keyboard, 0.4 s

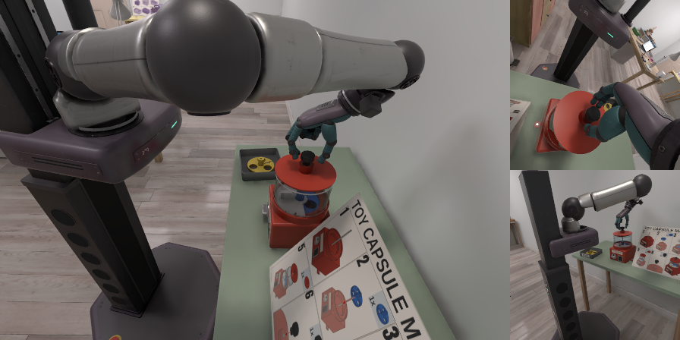R 131 315 464, 0 100 1, -93 0 38, 42, tips 15 19 124, 24 75 125, 6 75 125, -10 40 66, -22 39 60. Base. Camera 1293, 2 61 79, 100 -3 0

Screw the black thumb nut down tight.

> w1 q46 x1
